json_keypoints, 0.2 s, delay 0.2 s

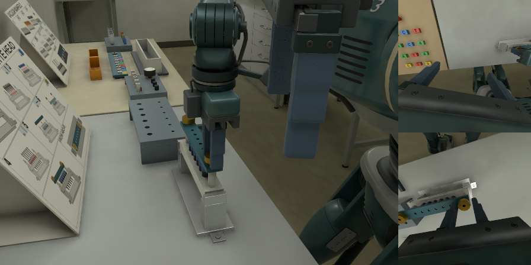R 340 107 148, 0 0 -100, -31 95 0, 34. L 273 351 341, 0 0 -100, 0 -100 0, 110. Base. Camera 325 633 458, 7 -89 -46, -100 -7 0
{"right": {"points": [340.7, 106.9, 268.0, 349.0, 81.4, 148.0, 332.0, 132.7, 148.1]}, "left": {"points": [272.5, 351.5, 461.5, 272.8, 286.4, 341.5, 272.5, 416.4, 341.4]}, "base": [0.0, 0.0, 0.000]}

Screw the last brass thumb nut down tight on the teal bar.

{"right": {"points": [340.2, 106.3, 267.2, 364.9, 95.8, 147.2, 315.0, 116.5, 147.2]}, "left": {"points": [272.5, 351.4, 461.4, 272.8, 286.4, 341.5, 272.5, 416.4, 341.4]}}
